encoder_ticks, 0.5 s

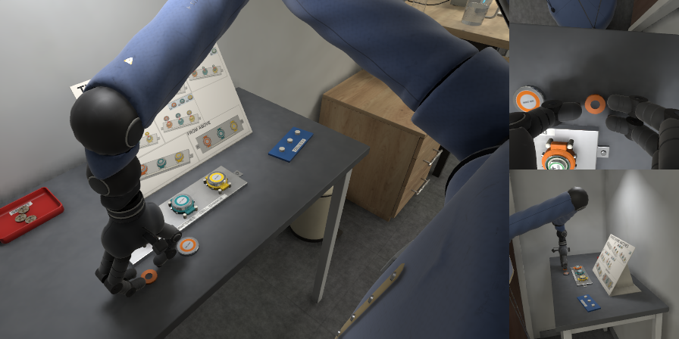R joints 111 7 -107 120 -68 11 112, 537 127 899, 0 0 -100, 0 100 0, 32, tips 0 -28 159, 15 27 160, -15 27 160. Torso joints 608. Base. Camera 109 281 1511, 51 -56 -65, -74 -68 0
3316,2131,835,3415,1278,2178,3323,32,0,-28,159,15,27,160,-15,27,160,608,0,0,2048

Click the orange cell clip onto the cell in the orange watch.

3309,2126,823,3413,1287,2166,3323,32,0,-28,158,15,27,160,-15,27,160,608,0,0,2048
